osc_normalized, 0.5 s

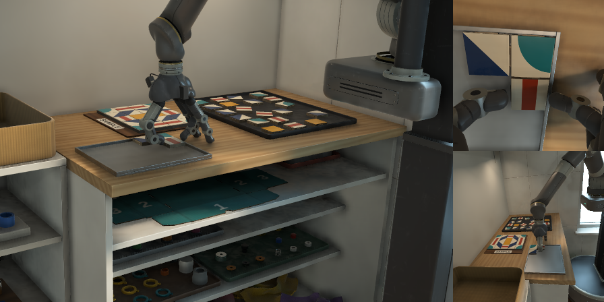R 497 327 17, -1 -4 -100, -2 -100 4, 50, tips 0 -37 159, 30 98 176, 0 36 162, -30 97 176. Base. Camera -820 1243 498, 73 -61 -30, -63 -78 4

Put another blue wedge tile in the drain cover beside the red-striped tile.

[0.063, -0.092, 0.145, -0.001, -0.003, 0.130, 0.35, 0.000, 0.000, 0.000, 0.000, 0.134, -0.091, 0.000, -0.017, -0.014, 0.000, 0.117, -0.072, 0.000, 0.000, 0.000]
